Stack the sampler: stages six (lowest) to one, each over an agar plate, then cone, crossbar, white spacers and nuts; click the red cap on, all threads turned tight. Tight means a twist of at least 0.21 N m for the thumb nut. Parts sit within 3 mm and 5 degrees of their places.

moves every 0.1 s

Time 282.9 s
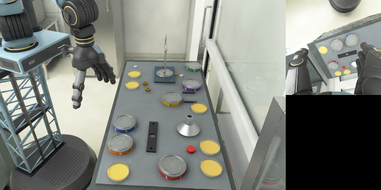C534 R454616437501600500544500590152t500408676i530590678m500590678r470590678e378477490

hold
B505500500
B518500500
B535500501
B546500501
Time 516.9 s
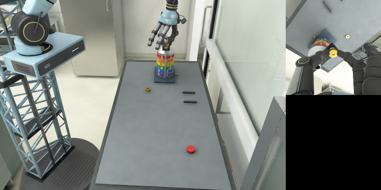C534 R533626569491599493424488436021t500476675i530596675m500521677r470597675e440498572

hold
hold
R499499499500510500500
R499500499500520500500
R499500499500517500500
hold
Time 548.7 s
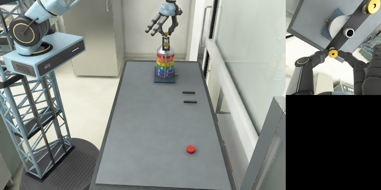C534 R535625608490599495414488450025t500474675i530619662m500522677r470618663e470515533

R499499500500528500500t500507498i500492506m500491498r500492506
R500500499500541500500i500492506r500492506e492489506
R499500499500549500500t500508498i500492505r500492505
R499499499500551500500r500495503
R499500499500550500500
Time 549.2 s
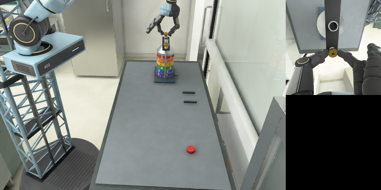C534 R535626608489599503403488519024t500474676i530606671m500521677r470606671e465510535

R499500499500550500500i500495502r500496502
R499500499500550500500i500494503m500491497
R499499499500549500500i500494503r500495502
R498500499499548500500t500507498i500494503r500496502
R498500499499548500500i500495502r500495502
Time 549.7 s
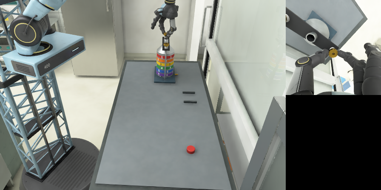C534 R535626608495599511454488588024t500475676i530599675m500522677r470600674e458502539

R499499500500548499500i500496502r500495502
R498500500500547499500
R498499500499546500500
R499500500499546500500
R499500500500546500500
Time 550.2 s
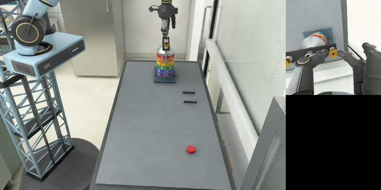C534 R535626608505599511536488593024t500475676i530595677m500522677r470596676e449496549

R499499500500545499500
R499499500499544499500
R499499501499544500500
R500500501499544500500e485500530
R500500500499544500500
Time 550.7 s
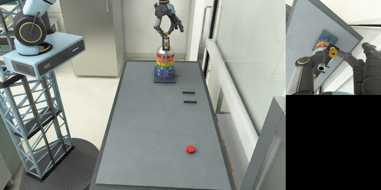C534 R535626608511599504592488539024t500475676i530595677m500522677r470596676e441494562

R500499500499544499500
R500499500499544499500
R500499500499544499500
R501499500500545499500
R501499500500546499500
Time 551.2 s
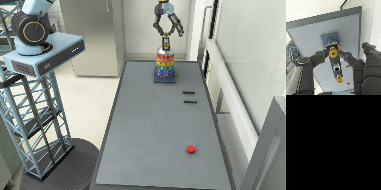C534 R535626609511599496594488469024t500475676i530595677m500522677r470596676e436497576

R501499500499547500500
R501499500499547500500
R501499499499548499500
R501499499500549499500
R501499499500550500500
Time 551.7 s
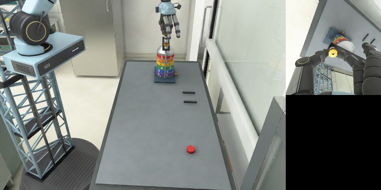C534 R535626609503599489530488405024t500474676i530595677m500522677r470596676e435503588

R501499499500550500500
R501499499499550500500e501516519
R500499499499551500500
R500499499499551500500
R501499498500549499500t500509497m500490497r500499501
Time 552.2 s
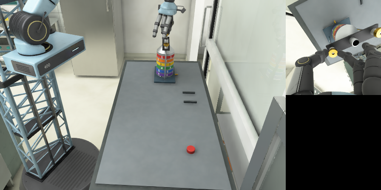C534 R535626609492599490443488418024t500475676i530595677m500522677r470596676e436511596

R500499498500546499500
R500499498500537500500
R500499499500527500500
R500499499500514500500
hold
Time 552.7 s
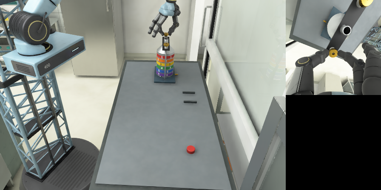C534 R535626608489599496408488463023t500475676i530595677m500522678r470595677e437514599

Rt500506498m500491497
Rt500504499i500501499m500494498r500501499
Rt500502499i500503498m500497499r500503499
R499499499500499500500t500501500i500501500m500499500r500501500
R499499499500496500500t500501500i500499501m500499500r500499501
R500499499500488500500t500500499m500501500
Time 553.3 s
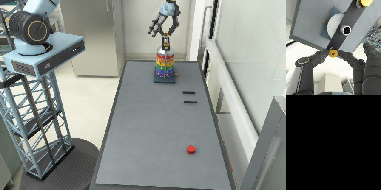C534 R535626608489599496409488461026t500474676i530596676m500523678r470596676e437513599

R500499500500479500500t500500499
R500500500500466500500t500499500m500501500
R499500501500455501500t500497500m500503500e498493494
R499500500500450501500t500496500m500504500
R499500500500448500500t500496500
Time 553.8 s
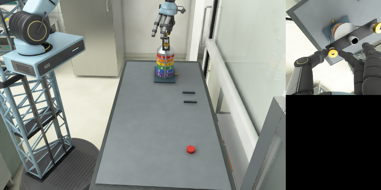C534 R535626608493599490450488414031t500471676i530595677m500526678r470595677e437510595

R499499500500449500500t500498500i500508496r500508495
R499499500500450500500i500517491r500519489
R499500499500450500500i500517490r500521487
R499500500501450501500i500514491r500516489
R498499499501451501500i500510493r500512490
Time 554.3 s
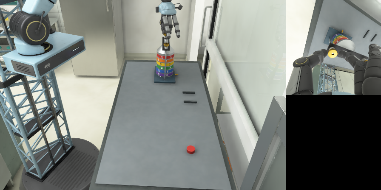C534 R535626608504599488538488408035t500470676i530612667m500528678r470615665e435503587

R499499499500452500500i500510492r500509493
R499500499500452500500r500506495e500487479
R499500500501453500500
R499500499501454501500i500505496
R499499498501455501500r500504497
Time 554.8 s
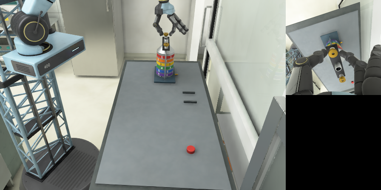C534 R535626608511599495594488469035t500470676i530620661m500528678r470621661e437496575

R499499499501456500500i500505496
R500500499501456500500r500503497
R500500499500456500500r500501499
R500500499500457501500
R499500499501457501500i500502498
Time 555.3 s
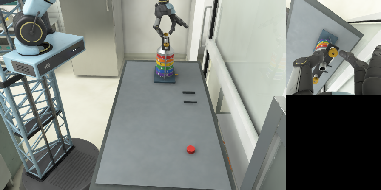C534 R535626608511599504588488546035t500470676i530623659m500528678r470625657e442494561

R500500499501456501500
R500501498501456501500e514504477
R500501499500456501500
R500500500501456500500i500503497
R501499499501455500500
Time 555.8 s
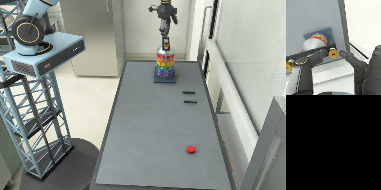C534 R535626609505599511529488595035t500470676i530623659m500528678r470625657e449496549

R501500498501454501500
R501500500500453501500
R501500501500453501500
R500500500501452500500
R501500499501451500500
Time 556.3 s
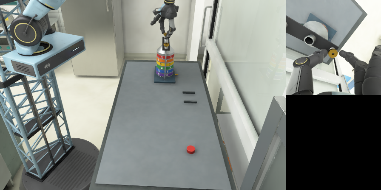C534 R535626608495599510448488584035t500470676i530622659m500528678r470625657e458503539

R501500500500450501500
R500501501500450501500
R500501501500450500500
R500500500501450500500
R500499501500451500500
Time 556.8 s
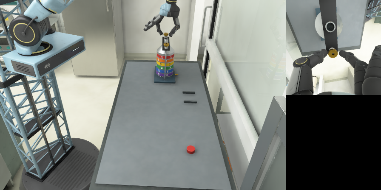C534 R535626608488599502401488511035t500470676i530622659m500528678r470625657e466511534

R500500501500452501500e509512500
R500500501500459500500
R500500501500469500500
R500500500500482500500
R500500500500493500500
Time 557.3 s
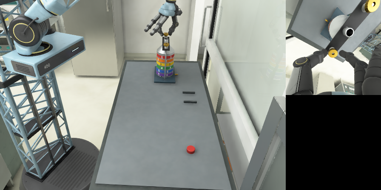C534 R535626608489599494415488449035t500470676i530622659m500528678r470625657e470515533

R500500499500499500500
R499499499
Ri500502498m500499500
Rt500504500m500495500
Rt500505500m500494500
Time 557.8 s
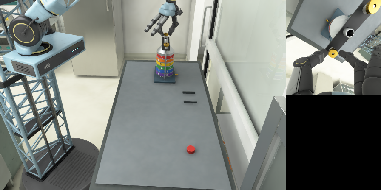C534 R535626608489599494415488448031t500471676i530621660m500526678r470625657e470515533

Ri500503497m500494500
R500500500t500505500
Rt500502499i500503497m500496498r500499501
Rt500504499i500500499m500492497r500494505
Rt500506497i500496503m500488495r500493506
Ri500493505r500493506
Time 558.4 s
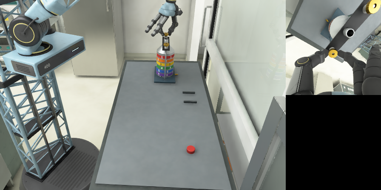C534 R535626608489599494415488448025t500474675i530615665m500522678r470619661e470515533

R500500500500505500500t500508498i500494504m500488496r500492506
R499499500500514500500t500507498i500497502r500492506
R499499499500528500500i500500499r500492506
R499499499500542500500i500502499r500492505
R499499499500550500500r500492505
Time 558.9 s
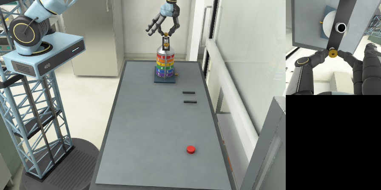C534 R535626608488599500401488492024t500474675i530605672m500521677r470607670e468513534

R499499499499551500500
R499499499499550500500r500493504
R499499499500549500500
R499499499500549499500
R499499499500549499500
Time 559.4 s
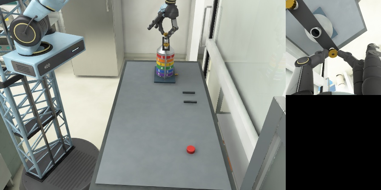C534 R535626608493599509432488573024t500474675i530608671m500521678r470600674e461506537

R499500499500549500500r500498501
R499500499500548500500
R499499499499548500500
R499499500499547500500
R499499500500547500500
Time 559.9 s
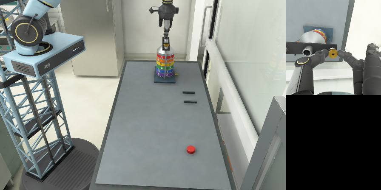C534 R535626608502599512511488599024t500474675i530608671m500521678r470598675e453498544

R499499499500546499500
R499499499499545499500
R499500500499544500500e482493528
R500499500499544500500
R499499500499544499500
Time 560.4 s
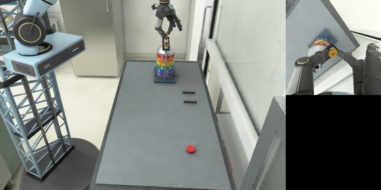C534 R535626609510599507579488560024t500475675i530608671m500522678r470598675e444494557

R499499499499544499500
R500499499500544499500
R500499499500544500500
R500499500499544500500
R500499500499545500500
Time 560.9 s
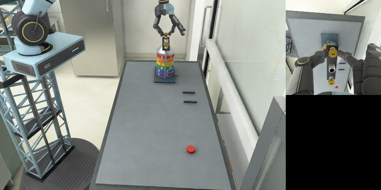C534 R535626609511599498598489485023t500474675i530608671m500521678r470598675e438495570

R500499500499545499500
R500499499499546499500
R500499500499547500500
R500499500499547500500
R500499500499548499500
